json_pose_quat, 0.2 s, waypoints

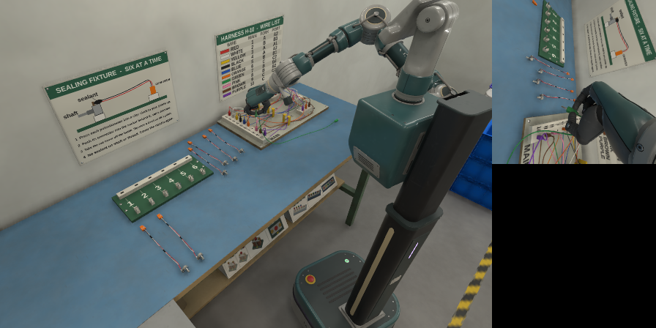R 507 217 978, 35 -12 -93, 30 95 -1, 0, tips 20 35 106, 19 55 108, 7 45 63, -10 43 56, -22 42 51. Base. Camera -410 709 1608, 68 -33 -65, -45 -90 -1
{"arm": {"position": [0.507, 0.217, 0.978], "rotation": [0.183, 0.149, 0.971, -0.033], "gripper": 0.000, "thumb": [0.020, 0.035, 0.106], "index": [0.019, 0.055, 0.108], "middle": [0.007, 0.045, 0.063], "ring": [-0.010, 0.043, 0.056], "little": [-0.022, 0.042, 0.051]}, "base": [0.000, 0.000, 0.000]}

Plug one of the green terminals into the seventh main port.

{"arm": {"position": [0.505, 0.216, 0.980], "rotation": [0.184, 0.148, 0.971, -0.033], "thumb": [0.021, 0.047, 0.100], "index": [0.021, 0.045, 0.102], "middle": [0.007, 0.044, 0.064], "ring": [-0.010, 0.043, 0.055], "little": [-0.022, 0.041, 0.051]}, "base": [0.034, -0.036, 0.000]}
